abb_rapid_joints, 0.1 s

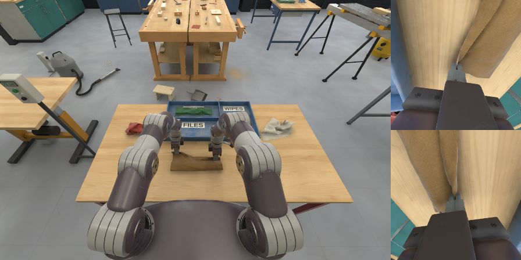R joints -9 64 26 64 0 38 -81, 466 -125 827, -20 -3 -98, 98 1 -20, 3. L joints -9 80 5 60 0 47 -82, 510 119 825, -21 3 -98, -98 0 21, 2. Torso joints 818. Base. Head 0 52. Camera 20 0 1687, 61 0 -79, 0 -100 0
T_ROB_R: MoveAbsJ [-9.0,64.5,25.6,63.6,-0.1,37.8,-81.4], vmax, fine, tool0;
T_ROB_R: g_MoveTo 3.1;
T_ROB_L: MoveAbsJ [-8.8,80.1,5.0,60.4,0.4,46.6,-81.8], vmax, fine, tool0;
T_ROB_L: g_MoveTo 2.1;
Set_torso [817.9];
Set_base [0.0,0.0,0.0];
Set_head [0.0,52.1];

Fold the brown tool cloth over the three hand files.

T_ROB_R: MoveAbsJ [-9.0,64.5,25.6,63.6,-0.1,37.9,-81.4], vmax, fine, tool0;
T_ROB_R: g_MoveTo 26.1;
T_ROB_L: MoveAbsJ [-8.8,80.1,5.0,60.3,0.4,46.7,-81.8], vmax, fine, tool0;
T_ROB_L: g_MoveTo 28.1;
